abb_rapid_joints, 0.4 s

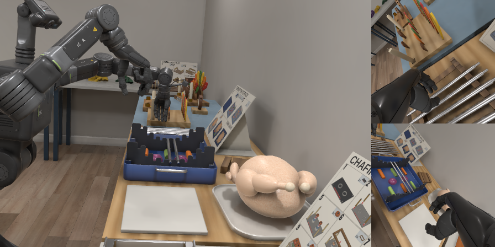R joints 112 67 -63 107 98 -93 19, 423 -292 1182, 0 0 -100, 90 43 0, 32, tips 15 23 124, 23 71 125, 7 70 126, -10 40 66, -21 39 60. L joints 114 54 -120 62 88 -85 100, 544 517 938, 3 -32 -95, 7 -95 32, 16, tips 15 -31 125, 21 -62 125, 4 -62 125, -13 -63 121, -28 -65 109. Torso joints 254. Base. Camera 488 -1456 1349, 8 97 -21, 99 -6 8
T_ROB_R: MoveAbsJ [112.1,66.7,-63.2,106.7,98.5,-93.5,19.1], vmax, fine, tool0;
T_ROB_R: g_MoveTo 32.4;
T_ROB_R: Set_thumb [14.6,23.2,124.1];
T_ROB_R: Set_index [23.3,70.7,125.2];
T_ROB_R: Set_middle [6.6,70.5,125.5];
T_ROB_R: Set_ring [-9.9,40.2,65.8];
T_ROB_R: Set_little [-21.3,39.4,59.5];
T_ROB_L: MoveAbsJ [113.6,54.4,-120.3,62.4,88.2,-85.5,100.4], vmax, fine, tool0;
T_ROB_L: g_MoveTo 15.8;
T_ROB_L: Set_thumb [14.6,-31.5,124.6];
T_ROB_L: Set_index [20.8,-62.3,125.5];
T_ROB_L: Set_middle [4.0,-62.2,125.2];
T_ROB_L: Set_ring [-12.7,-62.9,121.4];
T_ROB_L: Set_little [-27.6,-64.6,109.2];
Set_torso [253.9];
Set_base [0.0,0.0,0.0];

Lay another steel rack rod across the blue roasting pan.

T_ROB_R: g_MoveTo 32.2;
T_ROB_R: Set_thumb [14.7,23.8,124.1];
T_ROB_R: Set_index [23.3,70.6,125.2];
T_ROB_R: Set_middle [6.5,69.8,125.6];
T_ROB_R: Set_little [-21.1,39.5,59.5];
T_ROB_L: MoveAbsJ [112.0,54.0,-120.1,60.1,88.9,-85.2,100.7], vmax, fine, tool0;
T_ROB_L: g_MoveTo 15.9;
T_ROB_L: Set_thumb [14.8,-31.8,124.7];
T_ROB_L: Set_index [20.7,-62.8,125.5];
T_ROB_L: Set_little [-27.6,-64.7,109.2];
Set_base [-0.2,0.0,0.0];
